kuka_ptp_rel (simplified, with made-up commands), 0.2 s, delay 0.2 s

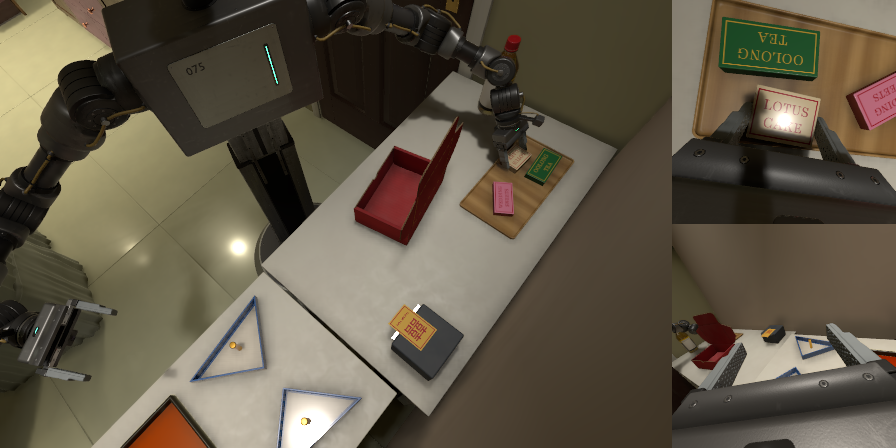R joints -14 56 32 98 -59 41 -135, 450 -458 326, 59 81 -7, 80 -59 -5, 110. L joints -23 49 26 72 -46 -20 -126, 329 715 -10, 46 14 -88, 30 -95 0, 82. Torso joints 918. Base. Camera 783 -30 1005, -45 11 -89, 43 90 -10

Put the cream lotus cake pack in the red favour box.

R: PTP_REL {A1 0.11, A2 -0.02, A3 -0.14, A4 0.02, A5 0.04, A6 -0.10, A7 0.02}
L: PTP_REL {A1 -0.98, A2 0.51, A3 2.44, A4 2.22, A5 -2.55, A6 -0.99, A7 1.89}
L: GRIP(77.9)
